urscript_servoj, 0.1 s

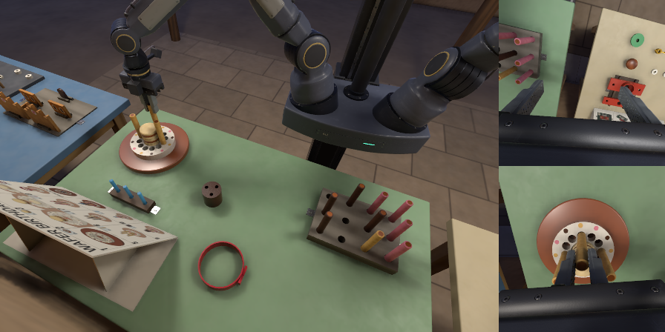R joints 58 27 -4 81 -10 55 -54, 282 -642 148, 0 0 -100, 5 100 0, 17. L joints 3 11 -4 94 -20 73 -1, 426 324 305, 0 0 -100, 0 100 0, 110. Torso joints 579. Base. Camera 813 -169 659, -61 -16 -78, -28 96 3
servoj([1.0143, 0.4660, -0.0624, 1.4063, -0.1670, 0.9684, -0.9457]) # right
rq_move(215) # right
servoj([0.0464, 0.1972, -0.0762, 1.6454, -0.3479, 1.2743, -0.0220]) # left
rq_move(0) # left
set_torso([0.579])
set_base([0.000, 0.000, 0.0000])

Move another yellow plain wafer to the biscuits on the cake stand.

servoj([1.0186, 0.4800, -0.0636, 1.4136, -0.1661, 0.9466, -0.9473]) # right
rq_move(219) # right
set_base([0.000, 0.000, -0.0002])
